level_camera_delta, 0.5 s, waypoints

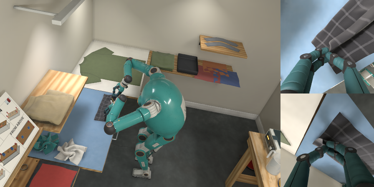R -51 1489 1713, -48 87 7, 51 34 -79, 0, tips 0 -6 143, 12 6 145, -12 6 146. L -90 1488 1453, -49 87 9, 73 35 59, 0, tips 0 3 144, 12 -4 146, -12 4 143. Base. Camera 2351, 8 64 76, 99 -13 0

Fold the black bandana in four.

R513514496500500500500t500508497i500493497m500493497 L505507493500497499500t500480487i500519490m500509494 B500500500
